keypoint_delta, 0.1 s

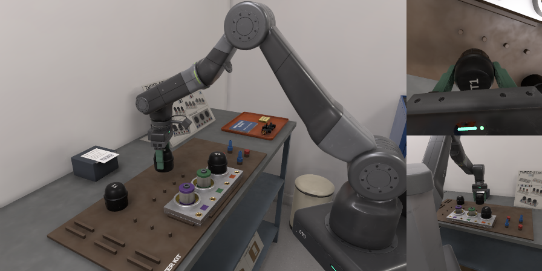R -137 458 882, 0 100 0, -15 0 -99, 68. Base. Camera 543, 0 38 92, 100 0 0

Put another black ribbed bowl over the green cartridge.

R520486489476500490523500509 B500500500
